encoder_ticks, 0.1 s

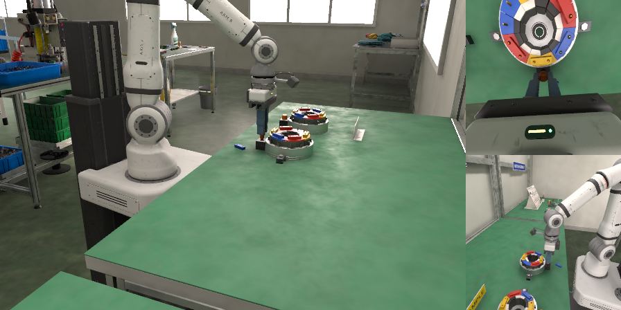R joints -34 -4 133 0 51 24, 329 180 59, 0 0 -100, 17 -99 0, 16. Torso joints 365. Base. Camera 848 -796 389, -50 79 -35, 84 54 1
1663,2006,3559,2046,2624,2323,16,365,0,0,2048

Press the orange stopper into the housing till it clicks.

1662,2010,3562,2046,2617,2323,0,365,0,0,2048
